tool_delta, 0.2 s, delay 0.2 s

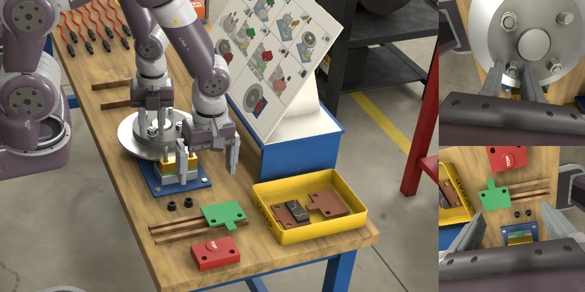R 24 909 1153, 0 100 0, -93 0 -36, 94. L -102 970 1383, 0 100 0, 99 0 12, 31. Base. Camera 1070, 3 59 81, 100 -6 0

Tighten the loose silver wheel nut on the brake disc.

R500500500 L500500499500500401500 B500500500
